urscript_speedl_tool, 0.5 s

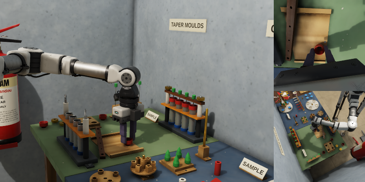R -21 408 1005, 0 100 0, 71 0 71, 32. Base. Camera 1237, 1 23 97, 100 -3 0

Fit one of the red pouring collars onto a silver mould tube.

speedl(in_tool([0.010, -0.024, -0.088, 0.00, 0.00, 0.08]), a=5)
rq_move(205)
set_base([0.000, 0.000, 0.000])
